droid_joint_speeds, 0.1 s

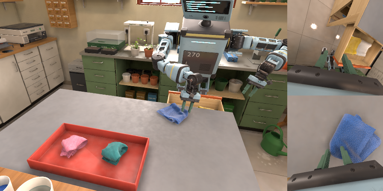R joints 95 12 -82 70 63 -89 46, 586 -72 841, 12 -10 -99, 19 -97 12, 34. L joints 123 93 -119 133 -92 58 -133, 335 339 884, 13 -35 -93, 16 -92 36, 46. Torso joints 435. Base. Camera 1543 -146 1476, -85 -18 -50, -22 98 2

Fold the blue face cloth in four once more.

[0.11, 0.13, 0.15, 0.15, 0.20, -0.11, -0.37, 0.70, 0.00, 0.00, 0.00, 0.00, 0.00, 0.00, -0.01, 0.58, 0.000, 0.000, 0.000, 0.00]
